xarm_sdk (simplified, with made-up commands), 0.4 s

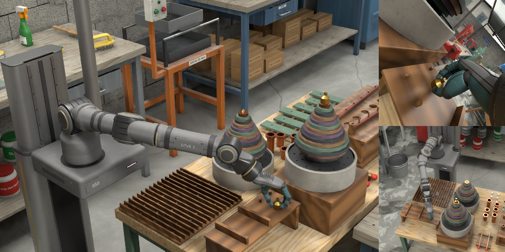R 728 188 104, 16 7 -98, 89 42 18, 18, tips 13 23 104, 21 54 105, 6 54 105. Base. Camera 1501 -949 1089, -62 63 -47, 73 68 -4
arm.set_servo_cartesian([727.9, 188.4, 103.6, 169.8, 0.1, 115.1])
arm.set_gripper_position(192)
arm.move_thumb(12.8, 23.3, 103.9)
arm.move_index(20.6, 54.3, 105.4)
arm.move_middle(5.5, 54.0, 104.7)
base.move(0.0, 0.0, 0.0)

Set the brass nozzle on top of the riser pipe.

arm.set_servo_cartesian([718.6, 188.0, 141.4, 169.8, 0.1, 115.1])
arm.set_gripper_position(39)
arm.move_thumb(14.7, 38.2, 99.5)
arm.move_index(19.2, 45.6, 103.2)
arm.move_middle(5.3, 46.6, 102.0)
base.move(0.1, -0.1, 0.0)
